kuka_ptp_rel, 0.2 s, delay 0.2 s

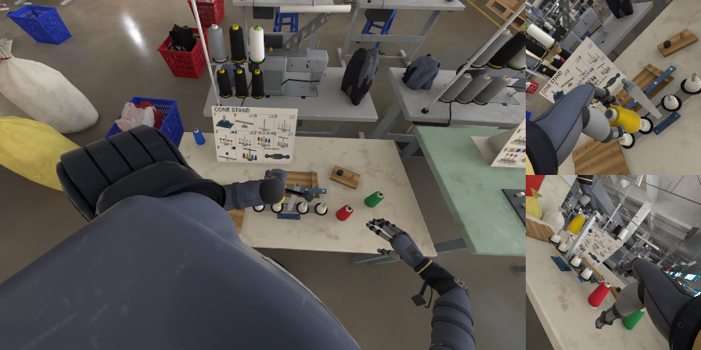R joints 19 19 -14 48 104 -74 -110, 493 -154 167, 12 59 -80, 20 77 60, 96, tips 15 -12 123, 21 106 124, 4 106 125, -13 107 122, -28 104 102. L joints -11 29 -30 125 -17 -87 69, 365 218 241, 0 0 -100, -86 -51 0, 37, tips 15 -18 125, 24 -70 125, 6 -71 126, -10 -42 56, -22 -42 51. Torso joints 935. Base. Head 44 60. Camera 99 45 890, 36 35 -87, 70 -72 0

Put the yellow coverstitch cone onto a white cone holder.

R: PTP_REL {A1 0.16, A2 -0.05, A3 -0.02, A4 -0.31, A5 0.00, A6 -0.06, A7 -0.11}
L: PTP_REL {A1 0.11, A2 -0.21, A3 -0.14, A4 -0.61, A5 -0.16, A6 0.37, A7 0.11}
L: GRIP(22.6)
